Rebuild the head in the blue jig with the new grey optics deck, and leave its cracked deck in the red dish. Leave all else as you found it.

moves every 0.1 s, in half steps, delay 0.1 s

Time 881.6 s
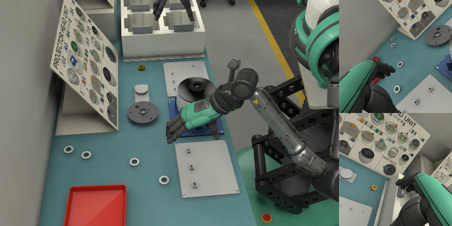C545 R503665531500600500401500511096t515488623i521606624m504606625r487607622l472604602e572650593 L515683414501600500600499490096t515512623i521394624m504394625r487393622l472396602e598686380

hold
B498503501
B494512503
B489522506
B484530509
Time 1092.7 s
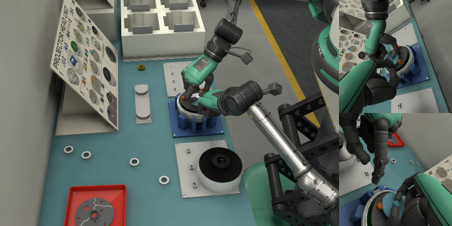C545 R519693459496600496418494443003t518533605i519558607m507545563r490543555l478542550e566648557 L531685428498600504539505408000t533422595i529390622m505460564r490463559l478462555e592669347

Rt499489502i498512500m500499505r500499502l500499501
Rt499487502i498514501m500498507r500498506l501498505
Rt499488502i498514501m500498508r500498504l500498504
Rt500492502m500500506r500499507l501498506
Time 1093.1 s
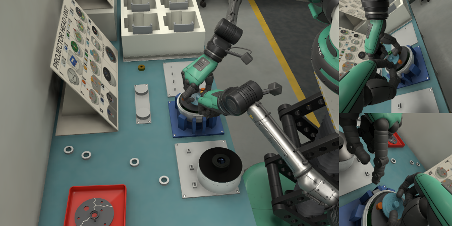C545 R519693459496600496418494443020t517522606i517571607m507543569r490541560l478540554e566647557 L531685428498600504539505408000t533422595i529390622m505460564r490463559l478462555e592669347

R500492500t500499501i499502501m500501505r500499506l501499505 L500500484500498500500
R502472499t500502500i500497500 L498498460503496500500
R506458476500496500500t500507498i501492498m500500498r500500499l500501500 L499494430507492502500
R516462445502492499500t501510497i502489496r500500497l500500497 L501490408508490504500e579456455
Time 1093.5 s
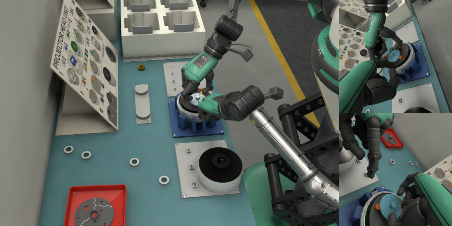C545 R519688457496600496419495442020t517522606i517570607m507544573r490540565l479539559e565646555 L531685420497600507542507409000t533422595i529390622m505460564r490463559l478462555e599665341

R525478417504488499500t500501500i500499501m500500501r500500501l500500501 L501490395507490505500e582474471
R527490405503486500500t500499501i500501502r500500502 L499490392507490505500e576510494
R529500403502486499500i499505503l500500502 L499492392507488502500
R527500405502486499500r500500501l500500501e468494415 L500492391507488502500
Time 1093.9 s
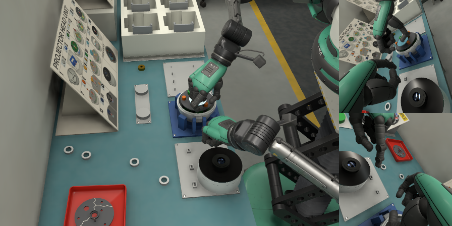C545 R525686438498600498425497434016t517524606i517568608m507544574r490540566l479539559e557645539 L531682398492599513548515414000t533422595i529390622m505460564r490463559l478462555e616665339

R527498405502486499500 L500490391507488502500
R527498402502486499500 L501490392507488502500
R527504405502486499500 L501494408504492502500
R527508410502486499500 L501496429504494502500
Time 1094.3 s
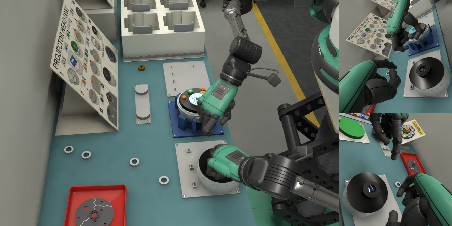C545 R531686416499600500432500426017t517524606i517570608m507544574r490540566l479539560e552644520 L531680375488598517554521419000t533422595i529390622m505460564r490463559l478462555e623671342

R520520434500490500500 L500496456
R512536464e503510469 L500498482500498500500
R504532489
R500514500
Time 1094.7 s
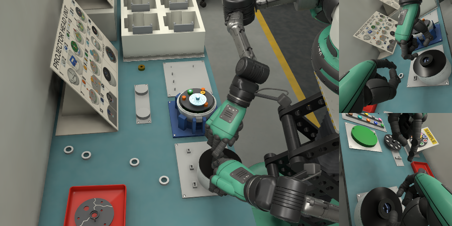C545 R534692407500600500436500423017t517524606i517570608m507544574r490540566l479539560e552646511 L531679369487597518555523420000t533422595i529390622m505460564r490463559l478462555e623672343

hold
R500500500500500500500
R500500500
Rt500499502i500501502m499500501
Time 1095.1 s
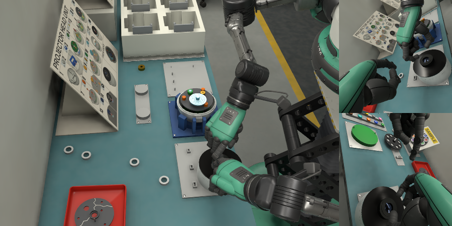C545 R534692407500600500436500423017t517524606i517570608m507544574r490540566l479539560e552646511 L531679370487597518555522420000t533422595i529390622m505460564r490463559l478462555e623672343

Rt501494509i499509511m499501513r500499505l501500501
Rt501481517i501523517m498516537r499500525l502496514
Rt498470515i502531513m498540547r497530551l498512540
Rt499474508i504524504m499554535r496562549l493544546
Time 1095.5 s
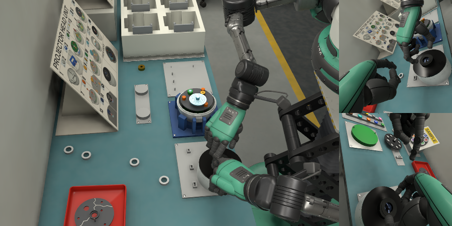C545 R534692407500600500436500423054t517506623i517594626m504557611r489541594l480536577e552646511 L531679370487597518555522420000t533422595i529390622m505460564r490463559l478462555e623672343

Rt499482500i504511499m500543514r498564528l491563528
Rt499492499i503503499m500522502l494553504
Rm500513500r501515498l499528493
hold
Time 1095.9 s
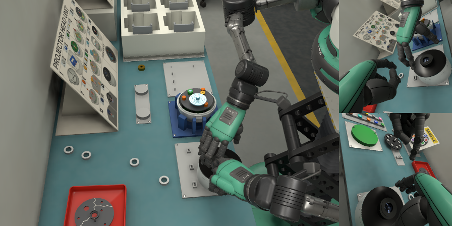C545 R534692407500600500436500423096t515488623i521602625m504604626r487606622l472602603e552646511 L531679370487597518555522420000t533422595i529390622m505460564r490463559l478462555e623672343

Ri500501500m500501500r500501499l501501500
R498508501t500505501i500496500m500491499r500494500l501493503
R498524501t500511501i500490500m500489500r500489500l500491504
R498534501t500515501i500489500m500488500r500488500l500490504
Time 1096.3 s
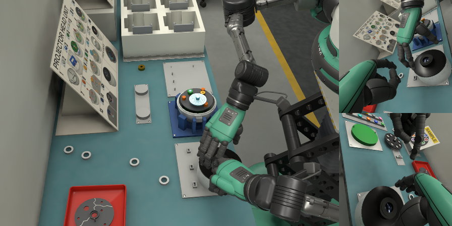C545 R533694407500600500436500424089t515493624i521597626m504598625r488600622l473595607e552648511 L531679370487597518555522420000t533422595i529390622m505460564r490463559l478462555e623672343

R500534500t500513500i500490499m500488500r500489500l499490502
R500522500t500512500i500489500m500488500r500489500l500488501
Rt500512500i500488500m500488500r500488500
Rt500512500i500487500m500488500r500488500
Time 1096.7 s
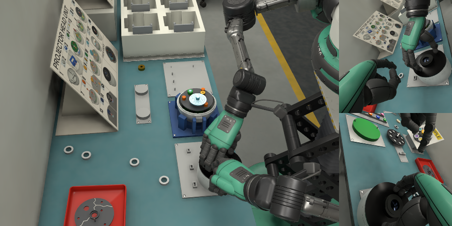C545 R533700407500600500436500423058t515510624i521583625m504583625r488586622l473579610e553650511 L531679370487597518556522420000t533422595i529390622m505460564r490463559l478462555e623672343

Rt500511500i500488500m500488500r500488500l499494499
Rt500510500i500495500m500495500r500488500l499497500
Rt500504500i500495500m500495500r500495500l500496500
Rt500506499i500496499m500498499r500494500l500496500
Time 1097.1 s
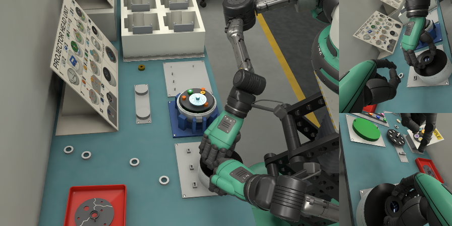C545 R533699407500600500436500423041t515518625i521574626m504575626r488572622l472575610e553650511 L531679370487597518555522420000t533422595i529390622m505460564r490463559l478462555e623672343

Rt501519496i500489498m500494498r500497500
Rt503532490i499483496m500491497
Rt503534489i499482495m500490497
Rt503534489i499479495m500487497r500498500l500498500
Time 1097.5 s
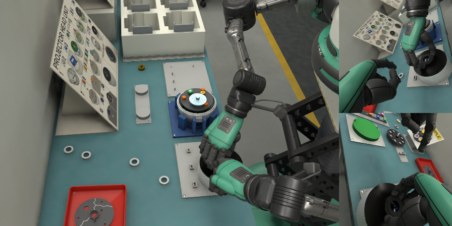C545 R533700407500600500436500423038t515521624i521573625m504575625r488569622l472571609e553650511 L531679370487597518555522420000t533422595i529390622m505460564r490463559l478462555e623672343

Ri499478494m501486496r500497500l500496500
hold
Ri499479494
Rt502531490i500480495
R498484501
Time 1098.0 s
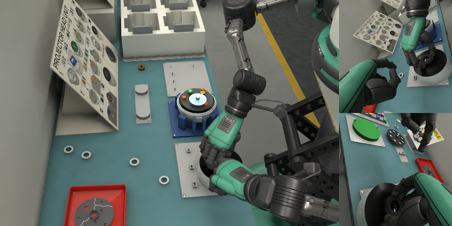C545 R533700407500600500436500423038t515521624i521573625m504574626r488566622l472568609e553650511 L531679370487597518555522420000t533422595i529390622m505460564r490463559l478462555e623672343

R500460503t502529491i499481495m500487496
R497436518
R491418539t502528492i499482496m500488497e491460536
R483416561t501527492e494458555
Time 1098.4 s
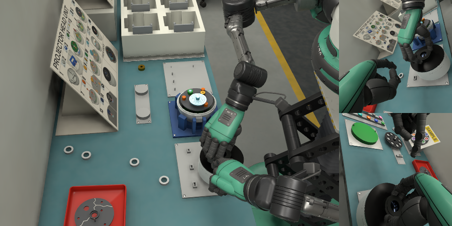C545 R532690410500600500436500424038t516520624i521573626m503574626r488566622l472568609e552645515 L531679369487597518555522420000t533422595i529390622m505460564r490463559l478462555e623672343

R479424578e499466568
R478436589t501526493e507474580
R478446596t501525493i499483496e513480585
R476462603t501524494i499484496m501489497e522488589
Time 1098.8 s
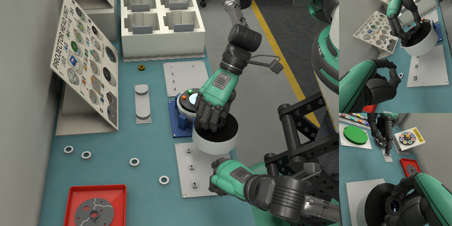C545 R528674427499600500436499423038t515520624i522573626m504574626r488566622l472568609e553639532 L531679370487597518555522420000t533422595i529390622m505460564r490463559l478462555e623672343

R476478606t501523494e531496591
R477488607i499485496e539500587
R479496609e545502585
R481500596e543502571
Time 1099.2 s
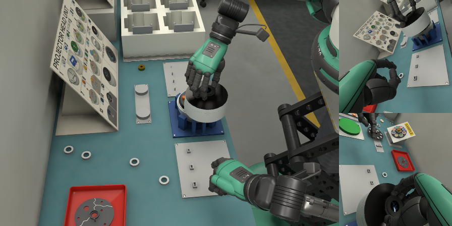C545 R523670450499600500436499423038t515520624i522572626m504574626r488566622l472568609e561639552 L531679370487597518555522420000t533422595i529390622m505460564r490463559l478462555e623672343

R483500574t502526493i498484496
R490498545t502528492m500489496
R497500518i499483496
hold
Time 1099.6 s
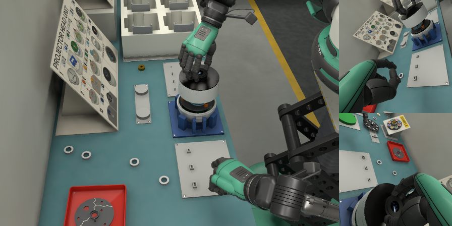C545 R521670464500600500436499423038t515520624i521572626m504574626r488566622l472568609e567639560 L531679370487597518555522420000t533422595i529390622m505460564r490463559l478462555e623672343

Rt502529492m501489497
hold
hold
R502514499
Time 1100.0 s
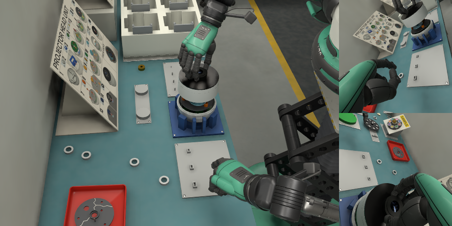C545 R520670464500600500436500423038t515520624i522572626m504574626r488566622l472568609e567639560 L531679370487597518556522420000t533422595i529390622m505460564r490463559l478462555e623672343

R500536497497500500500
R500548497
R500548497t502527493
R502538499
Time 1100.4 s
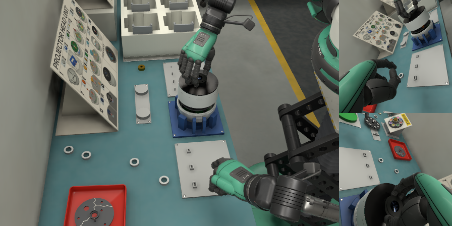C545 R520679463500600499436499423038t515520624i522572626m505574626r488566622l472568609e568643560 L531679370487598518556522420000t533422595i529390622m505460564r490463559l478462555e623672343

R500526500
R500514500
hold
hold
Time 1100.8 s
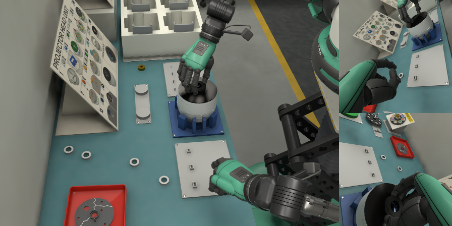C545 R520682463500600499436499423038t515520624i522572626m505574626r488566622l472568609e568645560 L531679370487597518555522420000t533422595i529390622m505460564r490463559l478462555e623672343

R501512502
R503520500
R503528500
R501534502t503529492i499483495
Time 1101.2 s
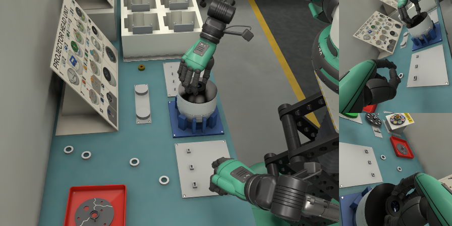C545 R520683463499600498436498423038t515520624i521572626m505574625r488566622l472568609e569645560 L531679370487597518555522420000t533422595i529390622m505460564r490463559l478462555e623672343

R501536502t503531490i499482495m500489497
Rt503534489i499481495m500488497
R501534502
hold
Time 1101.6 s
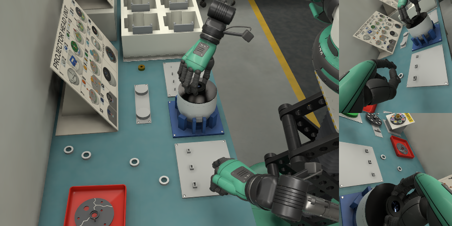C545 R520683463499600499436498423038t514520624i521572625m504574625r488566622l472568609e569646560 L531679370487597518555522420000t533422595i529390622m505460564r490463559l478462555e623672343

R501532502i499480495
R501524502
R501514502e503496503
R501504502
R501494502t504532490i499481495
R501494502
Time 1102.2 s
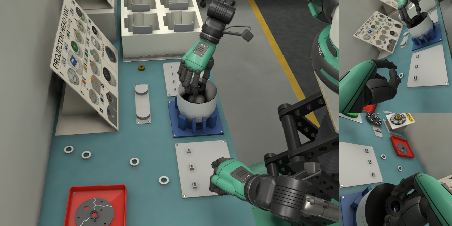C545 R520683463500600499436499423038t514520624i521572626m504574625r488566622l472568609e568644560 L531679370487597518556522420000t533422595i529390622m505460564r490463559l478462555e623672343

Rt503530491i499482495m500489497
Rt502529492i499483495
Rt502527493i499484496
Rm501490497
R500502500t502526493
R500506500
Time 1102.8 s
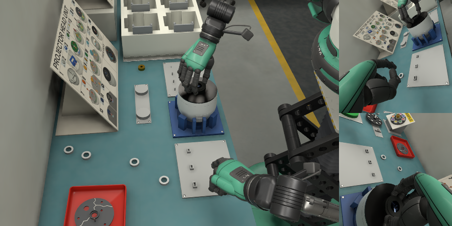C545 R520683463500600499436499423038t515520624i521572626m504574626r488566622l472568609e569644560 L531679370487597518555522420000t533422595i529390622m505460564r490463559l478462555e623671343

Ri499485496
Rt502528492i499484496
Rt502529491i499483495m500489497
Rt502530491
Rt501523494i499487497m500492498
Rt500508499i500496500m501497500
R500500500t500499500i500501500m501500500r500501500l500501500
R500494500t500499500i500501500m500501500r500502500l500502500
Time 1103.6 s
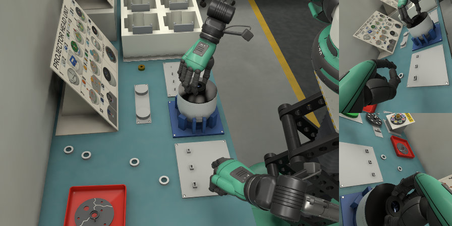C545 R520683463500600499436499423040t515519624i521573626m504574626r488566622l472568609e569644560 L531679370487597518555522420000t533422595i529390622m505460564r490463559l478462555e623671343

R501486502t500499500i500502500m500502500r500503500l500503500
R503464503t500498500i500502500m500502500r500503500l500503500
R502446512t500495500i500505500m500505500r500507500l500507500
R506450542t500491500i500510500m500510500r500514500l500517500
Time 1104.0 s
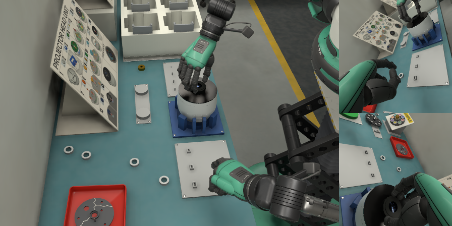C545 R521677464500600499436499423044t515517624i521575626m504577626r488569622l472571609e568642561 L531679370487597518556522420000t533422595i529390622m505460564r490463559l478462555e623671343

R513466575t500488500i500513500m500513500r500515500l500518500
R516478594m500509499r500515500l501512499
R515484599
R515488599l501503499
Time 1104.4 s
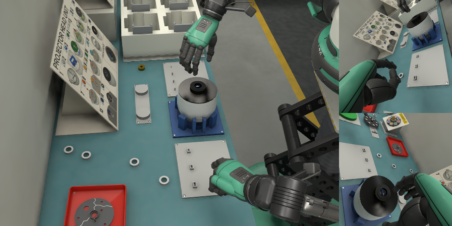C545 R523670480499600498436498423069t515505624i521588626m504589625r488587622l472589609e582639573 L531679370487597518555522420000t533422595i529390622m505460564r490463559l478462555e623671343

R515490599
R517490598
R516490594
R511492576t500501500
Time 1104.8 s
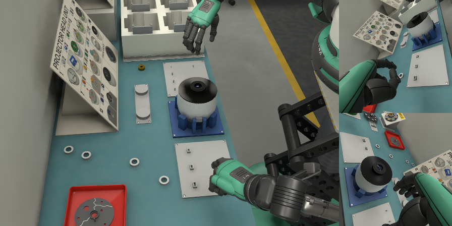C545 R527667504499600498436498423071t515504624i521589626m504590625r488590622l473592608e600636583 L531679370487597518555522420000t533422595i529390622m505460564r490463559l478462555e623671343

R508494556
R503496529
hold
R500500500
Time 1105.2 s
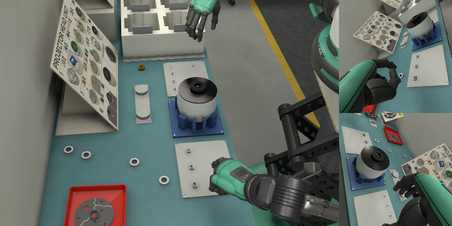C545 R528667511499600498436498423070t515504624i521589626m504590625r488590622l473592608e605634585 L531679370487597518556522420000t533422595i529390622m505460564r490463559l478462555e623671343

hold
hold
R500500500
hold
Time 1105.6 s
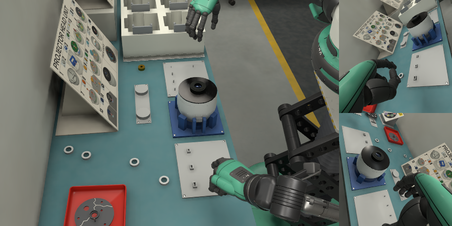C545 R528667511500600499436499423070t515504624i521589626m504590625r488590622l473592608e605634585 L531679370487597518555522420000t533422595i529390622m505460564r490463559l478462555e623671343

hold
hold
hold
hold
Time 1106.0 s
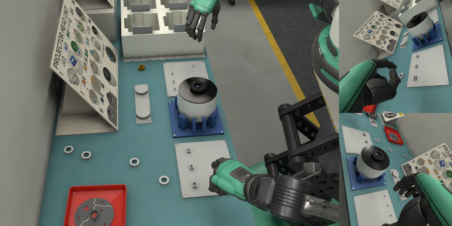C545 R528667511500600499436499423070t515504624i521589626m504590625r488590622l473592608e605634585 L531679370487597518555522420000t533422595i529390622m505460564r490463559l478462555e623671343

done
